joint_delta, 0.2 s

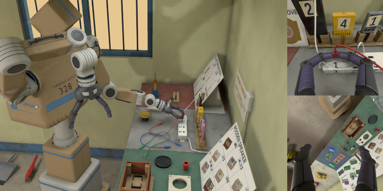R joints 145 31 -116 107 -84 45 107, 342 -260 1251, 0 0 -100, 64 77 0, 126, tips 0 -74 146, 0 74 147. L joints 13 4 41 62 -22 -11 78, 520 510 851, 88 24 -41, 26 -97 0, 11, tips 0 15 130, 0 -12 131. Torso joints 613. Base. Camera 858 -1057 1854, -32 82 -48, 93 36 -1

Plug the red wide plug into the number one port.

R499498499497500500498500i500500500 L505505498475502515494489t500490494i500515491 B500500500
